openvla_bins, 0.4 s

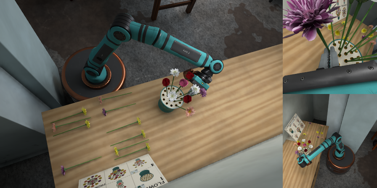R 277 15 1073, -60 79 14, -77 -53 -36, 4. Base. Camera 1968, 11 -37 -92

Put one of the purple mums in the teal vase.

128 128 128 128 128 128 32 128 128 128
